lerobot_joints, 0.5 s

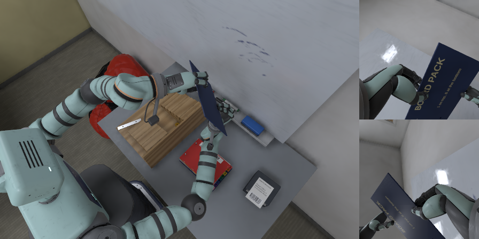R joints 67 32 -44 64 -84 -91 -47, 603 -181 1254, -31 33 89, 74 -51 44, 0, tips 14 34 104, 18 43 105, 5 43 105. L joints 118 15 -37 68 63 -97 61, 566 -135 1370, 63 -8 -78, -66 46 -59, 14, tips 12 -25 104, 18 -52 105, 3 -52 105. Torso joints 230. Base. Camera 308 -381 1872, 26 37 -89, 73 -68 -8
{"right_j1.pos": 67.4, "right_j2.pos": 32.4, "right_j3.pos": -43.6, "right_j4.pos": 63.7, "right_j5.pos": -84.3, "right_j6.pos": -91.1, "right_j7.pos": -46.8, "right_grip.pos": 0, "right_thumb_x.pos": 14.2, "right_thumb_y.pos": 33.9, "right_thumb_z.pos": 104.1, "right_index_x.pos": 18.2, "right_index_y.pos": 43.4, "right_index_z.pos": 105.1, "right_middle_x.pos": 5.4, "right_middle_y.pos": 43.3, "right_middle_z.pos": 104.7, "left_j1.pos": 117.9, "left_j2.pos": 15.2, "left_j3.pos": -37.0, "left_j4.pos": 67.7, "left_j5.pos": 63.1, "left_j6.pos": -96.6, "left_j7.pos": 61.4, "left_grip.pos": 18, "left_thumb_x.pos": 12.3, "left_thumb_y.pos": -24.9, "left_thumb_z.pos": 104.3, "left_index_x.pos": 18.1, "left_index_y.pos": -51.6, "left_index_z.pos": 105.2, "left_middle_x.pos": 2.6, "left_middle_y.pos": -52.3, "left_middle_z.pos": 104.9, "t1.pos": 230.3, "forward.pos": 0.0, "left.pos": 0.0, "turn_left.pos": 0.0}

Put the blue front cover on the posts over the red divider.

{"right_j1.pos": 65.2, "right_j2.pos": 32.6, "right_j3.pos": -43.2, "right_j4.pos": 67.8, "right_j5.pos": -82.5, "right_j6.pos": -89.5, "right_j7.pos": -50.2, "right_grip.pos": 0, "right_thumb_x.pos": 18.2, "right_thumb_y.pos": 63.8, "right_thumb_z.pos": 87.2, "right_index_x.pos": 15.5, "right_index_y.pos": 23.5, "right_index_z.pos": 93.8, "right_middle_x.pos": 4.5, "right_middle_y.pos": 33.8, "right_middle_z.pos": 99.2, "left_j1.pos": 121.0, "left_j2.pos": 15.4, "left_j3.pos": -35.1, "left_j4.pos": 67.6, "left_j5.pos": 66.2, "left_j6.pos": -100.9, "left_j7.pos": 62.7, "left_grip.pos": 20, "left_thumb_x.pos": 12.3, "left_thumb_y.pos": -23.7, "left_thumb_z.pos": 104.3, "left_index_x.pos": 18.1, "left_index_y.pos": -52.4, "left_index_z.pos": 105.3, "left_middle_x.pos": 2.6, "left_middle_y.pos": -53.5, "left_middle_z.pos": 105.0, "t1.pos": 230.4, "forward.pos": 0.0, "left.pos": 0.0, "turn_left.pos": 0.0}
